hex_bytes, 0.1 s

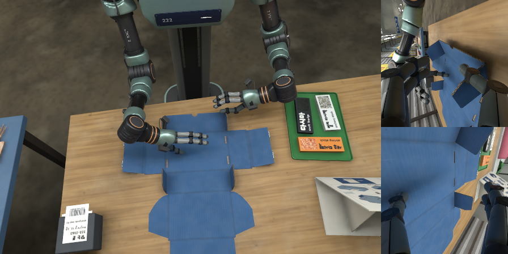R -42 849 340, 77 64 0, 64 -77 2, 126, tips 0 -72 146, 12 74 147, -12 74 147. L 70 819 484, -92 39 -4, 38 92 2, 49, tips 0 34 145, 12 -33 146, -12 -33 146. Base. Camera 922, -5 90 44, 100 5 0

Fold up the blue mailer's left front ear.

8008008008008008000008007F47F98008008008008008007767D57EF8008008009AE800800800800800800800800800800800800
